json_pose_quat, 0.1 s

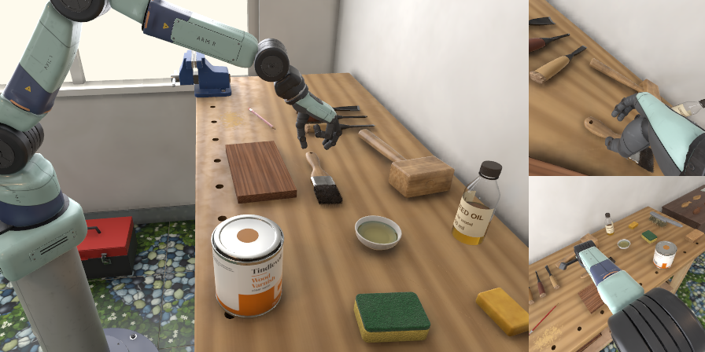R 493 -512 63, -1 0 -100, 68 -73 0, 38, tips 15 20 125, 24 73 125, 7 74 126, -10 40 66, -22 39 60. Camera -278 -934 510, 68 51 -53, 60 -80 1
{"arm": {"position": [0.493, -0.512, 0.063], "rotation": [0.001, -0.931, -0.365, 0.004], "gripper": 0.038, "thumb": [0.015, 0.020, 0.125], "index": [0.024, 0.073, 0.125], "middle": [0.007, 0.074, 0.126], "ring": [-0.010, 0.040, 0.066], "little": [-0.022, 0.039, 0.060]}}

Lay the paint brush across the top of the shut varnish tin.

{"arm": {"position": [0.493, -0.512, 0.047], "gripper": 0.044, "thumb": [0.015, 0.017, 0.124], "index": [0.024, 0.076, 0.125], "middle": [0.007, 0.076, 0.126], "little": [-0.021, 0.039, 0.060]}}
